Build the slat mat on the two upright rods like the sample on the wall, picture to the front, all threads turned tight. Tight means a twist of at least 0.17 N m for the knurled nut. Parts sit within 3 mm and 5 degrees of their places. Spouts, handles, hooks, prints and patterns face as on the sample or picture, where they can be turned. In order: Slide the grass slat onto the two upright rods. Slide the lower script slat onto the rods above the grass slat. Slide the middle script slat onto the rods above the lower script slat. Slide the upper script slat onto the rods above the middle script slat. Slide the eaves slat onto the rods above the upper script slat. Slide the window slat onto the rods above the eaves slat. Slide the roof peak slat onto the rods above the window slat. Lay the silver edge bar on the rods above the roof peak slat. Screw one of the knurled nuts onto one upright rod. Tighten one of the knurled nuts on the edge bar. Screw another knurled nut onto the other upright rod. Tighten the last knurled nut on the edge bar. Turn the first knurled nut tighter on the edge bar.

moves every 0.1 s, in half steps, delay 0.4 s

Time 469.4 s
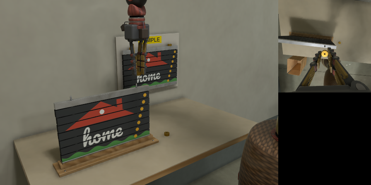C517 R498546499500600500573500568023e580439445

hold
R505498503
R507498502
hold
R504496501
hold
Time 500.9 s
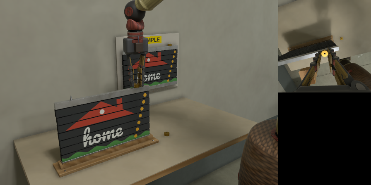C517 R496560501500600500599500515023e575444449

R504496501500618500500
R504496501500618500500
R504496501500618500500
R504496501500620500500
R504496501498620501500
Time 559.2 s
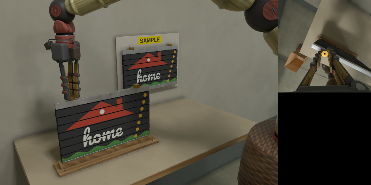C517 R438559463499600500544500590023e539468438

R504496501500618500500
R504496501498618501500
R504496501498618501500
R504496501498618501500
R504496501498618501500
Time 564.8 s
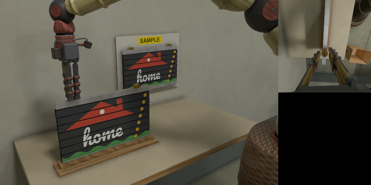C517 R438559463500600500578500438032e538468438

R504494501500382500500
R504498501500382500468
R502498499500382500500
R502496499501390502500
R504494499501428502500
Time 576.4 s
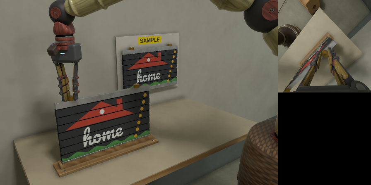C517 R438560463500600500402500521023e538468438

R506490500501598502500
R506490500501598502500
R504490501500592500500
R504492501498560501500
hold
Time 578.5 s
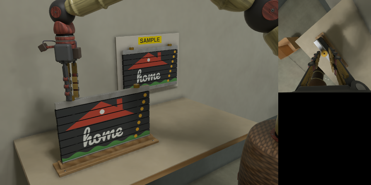C517 R438560463500600500503500600032e538468438

R504496501500406500500
R504496501500382500500
R502496499500382500500
R502496499500382500500
R504496499501382502500
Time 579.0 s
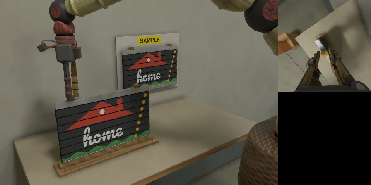C517 R438560463500600500472500596032e538468438

R504496501501382502500
R504496501500382500500
R504496501502382499500
R502498501502382499500
R504496499500382500500
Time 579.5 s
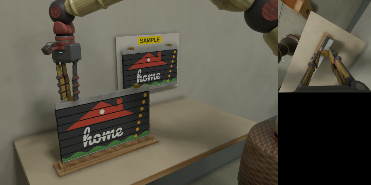C517 R438560463500600500403500524032e539468438

R504496499500382500500
R504496501500382500500
R504496501500382500500
R504496501500382500500
R502496501501382502500
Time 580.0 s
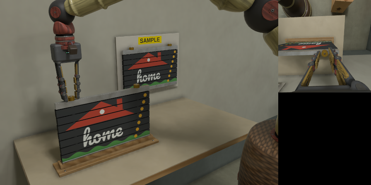C517 R438560463500600500430500428032e538468438

R502496501501382502500
R504496499500382500500
R504496499502382499500
R504496499502382499500
R504496501500382500500
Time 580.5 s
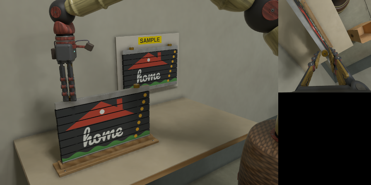C517 R438560463500600500517500401032e538468438

R504496501500382500500
R502496501501382502500
R502496499501382502500
R504496499500382500500
R504498501500382500468
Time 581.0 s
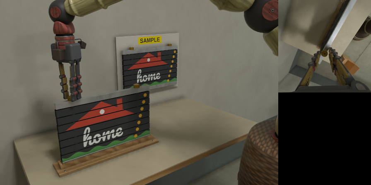C517 R438560463500600500597500475032e538468438

R504498501500382500500
R504496501500390500500
R504494499500428500500
hold
R504496499501496502500
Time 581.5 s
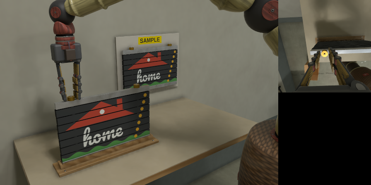C517 R438560463500600500570500571032e538468438

hold
hold
hold
R504496501500536500500
R504494501500572500500
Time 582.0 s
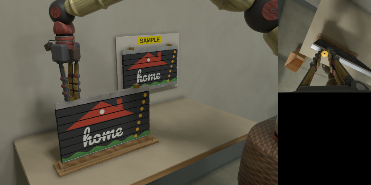C517 R438560463500600500544500590023e539468438

R504494501500592500500
R504494501500592500500
R504492501500592500500
R504492501498592501500
R504492501498594501500
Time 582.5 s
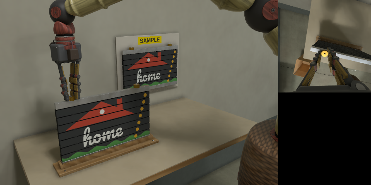C517 R438560463500600500576500565023e539468438

R504492501500588500500
R504492501500556500500
R504492501500524500500
hold
hold
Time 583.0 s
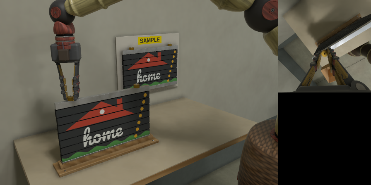C517 R438560463500600500600500490023e539468438

R504492501500544500500
R504492501500588500500
R504492499498610501500
R504492499498612501500
R504494499500612500500
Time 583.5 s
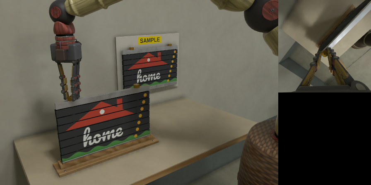C517 R438560463500600500596500471024e539468438

R504494501500612500500
R504496501500612500500
R502496501498606501500
R504496501498568501500
R504496501500528500500
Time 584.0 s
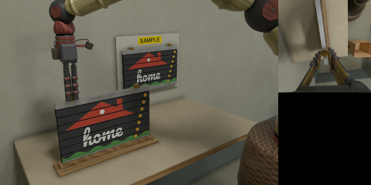C517 R438560463500600500530500405024e539468438

hold
hold
R504496501500502500510
R504496501500502500509
hold
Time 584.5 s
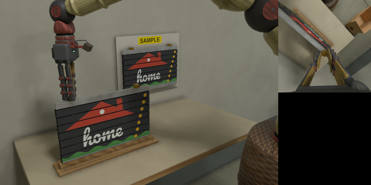C517 R438560463500600500481500402023e538468438

hold
hold
hold
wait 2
R502496499500456500500
R502496499500412500500
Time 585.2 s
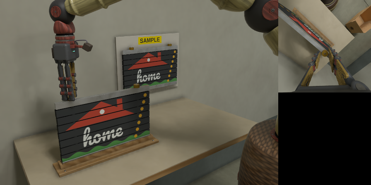C517 R438560463500600500480500402032e538468438

R504496499500388500500
R504496501501388502500
R504496501501388502500
R504498501500388500500
R504498499500388500500
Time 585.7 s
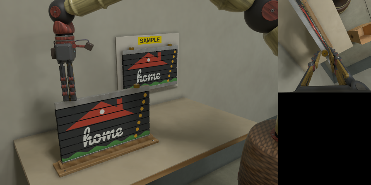C517 R438560463500600500529500404032e538468438

R502498499500388500468
R502496501501388502500
R504496501502396501500
R504496501502432499500
R504496499500472500500
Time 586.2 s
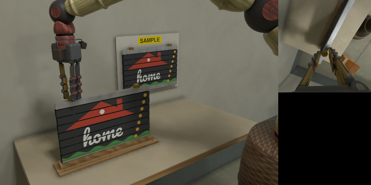C517 R438560463500600499596500472032e538468438

hold
hold
hold
hold
R504496501500546500500
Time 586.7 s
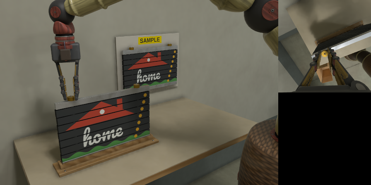C517 R438560463500600500598500522023e538468438

R504496501500594500500
R504496501500618500500
R504496499500618500500
R504496501498618501500
R504496501498620501500
R504496499498618501500
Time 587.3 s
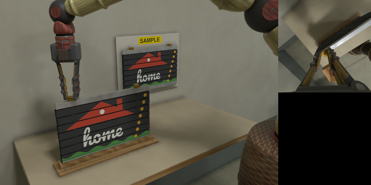C517 R438560463500600500600500491023e538468438

R504496501500612500500
R504496501500592500500
R504496499500568500500
R502496499500548500500
R502496499500536500500
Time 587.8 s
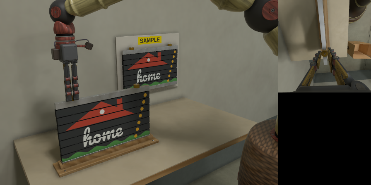C517 R438560463500600500534500406023e539468438

R502496501498526501500
R504496501498520501500
R504496501501516502500
R504496501500514500500
R504496499500510500500
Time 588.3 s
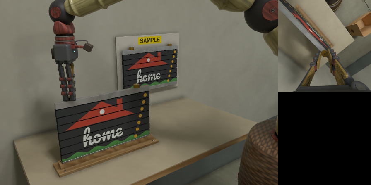C517 R438560463500600500487500401023e538468438

hold
hold
R504496501500500500511
hold
hold
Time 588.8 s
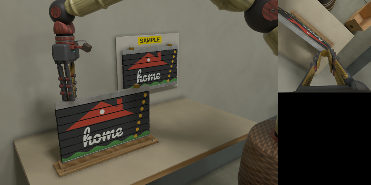C517 R438560463500600500474500404023e538468438

hold
hold
hold
hold
hold
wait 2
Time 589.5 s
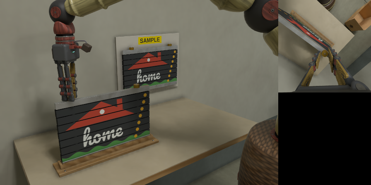C517 R438560463500600500474500404032e538468438

R504484501501500502506
R504472501
R512456507500506500500
R525450514500512500500
R540452524500522500500
R555460532500530500500
R564472542498538501500
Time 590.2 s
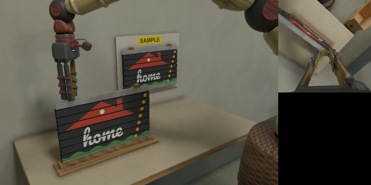C517 R438558463499600500474500404035e539467438

R569478545498540501500
R571484546499542498500
R571486544499542498500
R569490547500542500500
R569492547500540500500
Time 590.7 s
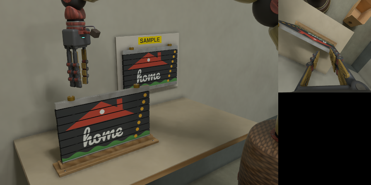C517 R450548471499600500450499413040e551456441

R571494546499540498500
R571494546499542498500
R571500544502542499500
R571500544502542499500
R569502545500540500500
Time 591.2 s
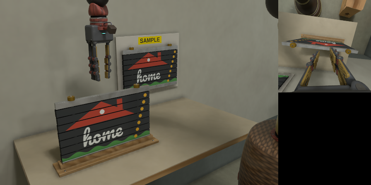C517 R467546482499600499422499437040e563449443

R566506543499538498500
R561514539499536498500
R554520535500532500500
R545530527500526500500
R535540521502518499500
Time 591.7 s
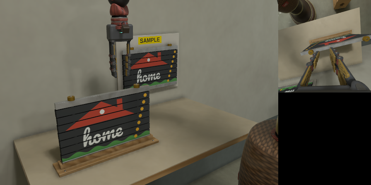C517 R485547494499600500405499469040e573444446

R520542513502510499500
R510538506500504500500
R504526501500502500500
R504514501
R502502501
